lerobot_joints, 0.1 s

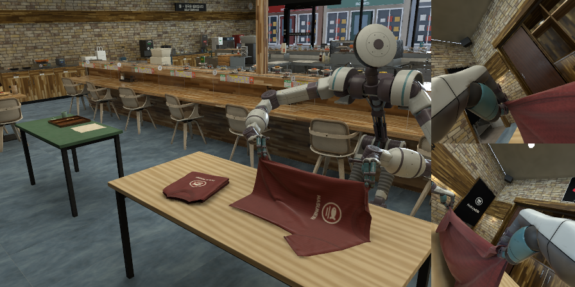R joints 75 70 -70 95 15 29 56, 759 -302 227, 50 60 -62, 41 47 78, 0, tips 21 47 153, 30 63 155, 4 57 153. L joints 47 41 -37 118 -36 -75 74, 769 298 227, 69 34 -64, -57 -28 -77, 0, tips 20 -47 153, 30 -64 155, 8 -55 151. Torso joints 450. Base. Camera 2274 883 909, -66 -68 -30, -71 70 -4
{"right_j1.pos": 75.1, "right_j2.pos": 70.2, "right_j3.pos": -69.7, "right_j4.pos": 95.4, "right_j5.pos": 14.5, "right_j6.pos": 28.9, "right_j7.pos": 56.4, "right_grip.pos": 0, "right_thumb_x.pos": 21.5, "right_thumb_y.pos": 47.4, "right_thumb_z.pos": 153.5, "right_index_x.pos": 30.1, "right_index_y.pos": 62.9, "right_index_z.pos": 155.0, "right_middle_x.pos": 4.3, "right_middle_y.pos": 56.9, "right_middle_z.pos": 152.7, "left_j1.pos": 46.8, "left_j2.pos": 41.1, "left_j3.pos": -37.2, "left_j4.pos": 118.2, "left_j5.pos": -36.5, "left_j6.pos": -75.0, "left_j7.pos": 73.9, "left_grip.pos": 0, "left_thumb_x.pos": 19.8, "left_thumb_y.pos": -46.5, "left_thumb_z.pos": 152.9, "left_index_x.pos": 30.5, "left_index_y.pos": -63.8, "left_index_z.pos": 155.3, "left_middle_x.pos": 7.8, "left_middle_y.pos": -54.7, "left_middle_z.pos": 150.6, "t1.pos": 450.5, "forward.pos": 0.0, "left.pos": 0.0, "turn_left.pos": 0.0}

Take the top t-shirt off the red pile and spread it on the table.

{"right_j1.pos": 72.1, "right_j2.pos": 72.5, "right_j3.pos": -69.4, "right_j4.pos": 98.6, "right_j5.pos": 15.6, "right_j6.pos": 28.5, "right_j7.pos": 53.7, "right_grip.pos": 0, "right_thumb_x.pos": 26.7, "right_thumb_y.pos": 85.2, "right_thumb_z.pos": 135.9, "right_index_x.pos": 28.0, "right_index_y.pos": 35.8, "right_index_z.pos": 142.2, "right_middle_x.pos": 6.8, "right_middle_y.pos": 47.9, "right_middle_z.pos": 147.6, "left_j1.pos": 43.4, "left_j2.pos": 43.3, "left_j3.pos": -37.6, "left_j4.pos": 121.1, "left_j5.pos": -36.8, "left_j6.pos": -75.7, "left_j7.pos": 75.4, "left_grip.pos": 0, "left_thumb_x.pos": 25.8, "left_thumb_y.pos": -82.8, "left_thumb_z.pos": 136.8, "left_index_x.pos": 28.0, "left_index_y.pos": -36.0, "left_index_z.pos": 142.3, "left_middle_x.pos": 6.8, "left_middle_y.pos": -51.0, "left_middle_z.pos": 147.8, "t1.pos": 450.6, "forward.pos": 0.1, "left.pos": 0.0, "turn_left.pos": 0.0}
